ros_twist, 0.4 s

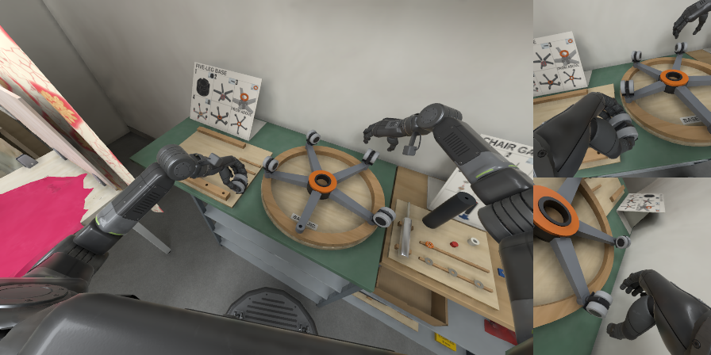R 687 -322 174, 34 -24 -91, 50 86 -3, 69, tips 15 5 124, 21 88 125, 4 88 125, -12 89 122, -28 90 109. L 439 163 156, -7 -45 -89, -99 16 0, 39, tips 16 -19 124, 22 -74 125, 4 -74 125, -12 -73 122, -27 -70 110. Base. Head 9 50. Camera 73 12 654, 62 10 -78, 16 -99 0

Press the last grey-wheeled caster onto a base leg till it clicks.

right_twist: {linear: {x: 0.000, y: -0.001, z: 0.000}, angular: {x: 0.00, y: 0.00, z: 0.00}}
right_gripper: {position: 0.069}
right_thumb: {thumb_x: 0.000, thumb_y: 0.000, thumb_z: 0.000}
right_index: {index_x: 0.000, index_y: 0.000, index_z: 0.000}
right_middle: {middle_x: 0.000, middle_y: 0.000, middle_z: 0.000}
right_ring: {ring_x: 0.000, ring_y: 0.000, ring_z: 0.000}
right_little: {little_x: 0.000, little_y: 0.000, little_z: 0.000}
left_twist: {linear: {x: -0.079, y: -0.203, z: -0.001}, angular: {x: 0.02, y: 0.00, z: -0.70}}
left_gripper: {position: 0.025}
left_thumb: {thumb_x: 0.000, thumb_y: 0.000, thumb_z: 0.000}
left_index: {index_x: 0.000, index_y: 0.000, index_z: 0.000}
left_middle: {middle_x: 0.000, middle_y: 0.000, middle_z: 0.000}
left_ring: {ring_x: 0.000, ring_y: 0.000, ring_z: 0.000}
left_little: {little_x: 0.000, little_y: 0.000, little_z: 0.000}
cmd_vel: {linear: {x: 0.000, y: 0.000}, angular: {z: 0.000}}
head: {pan: 0.00, tilt: 0.00}
